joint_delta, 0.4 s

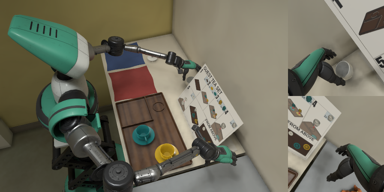R joints 112 71 -118 89 82 -43 24, 580 -412 170, 1 1 -100, 100 0 1, 90, tips 15 -6 124, 21 99 126, 4 99 125, -13 99 122, -28 100 105. L joints 75 31 -80 63 41 -42 48, 718 191 89, 20 0 -98, -98 1 -20, 90, tips 15 6 124, 21 -99 126, 4 -99 125, -13 -100 122, -28 -100 105. Torso joints 283. Base. Camera 193 -795 1142, 13 65 -75, 96 -26 -5

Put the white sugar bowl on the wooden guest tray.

R500500500500500500500501t500500500i500501500m500500500r500500500l500500500 L495495501493490500512499t501499500m500500500r500501500l500500500 B500500500
